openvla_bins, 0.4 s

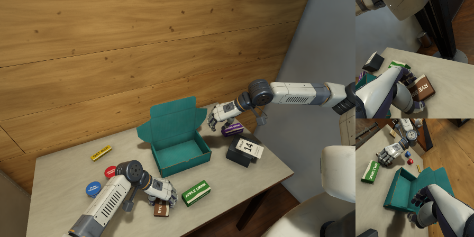R 174 39 759, -3 58 82, -100 4 -6, 25, tips 15 27 124, 21 67 125, 4 67 125, -13 68 122, -27 69 110. L -60 339 712, 0 75 66, -100 -4 5, 56, tips 16 -10 125, 21 -81 126, 4 -80 126, -12 -82 122, -27 -78 109. Base. Camera 743, 0 -75 -66

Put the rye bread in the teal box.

128 128 128 128 128 128 66 128 128 128 128 128 128 128 128 128 128 128 128 128 128 128 128 128 128 128 128 128 102 128 119 127 128 126 128 128 127 128 128 130 128 128 126 128 128 128 128
